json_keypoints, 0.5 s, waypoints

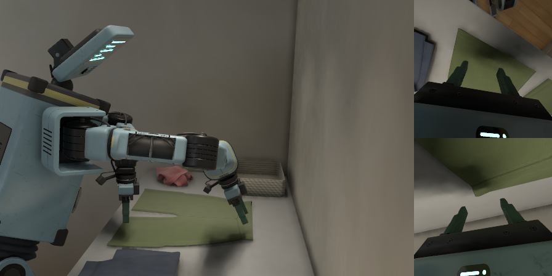R 604 -311 84, 35 -24 -90, 63 77 4, 75. L 261 -92 82, 1 4 -100, 43 90 4, 65. Base. Camera -471 -1564 682, 58 79 -20, 81 -58 3
{"right": {"points": [562.0, -282.5, 192.3, 574.2, -348.0, 81.8, 634.2, -274.7, 85.6]}, "left": {"points": [259.7, -97.0, 202.1, 279.4, -53.8, 84.0, 243.1, -131.0, 80.5]}, "base": [0.0, 0.0, 0.000]}

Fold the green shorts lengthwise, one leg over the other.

{"right": {"points": [559.5, -288.1, 170.6, 579.0, -345.1, 60.0, 627.3, -286.0, 64.5]}, "left": {"points": [219.2, -129.2, 181.2, 242.2, -91.3, 63.7, 203.8, -154.5, 59.2]}, "base": [0.1, 0.1, 0.000]}
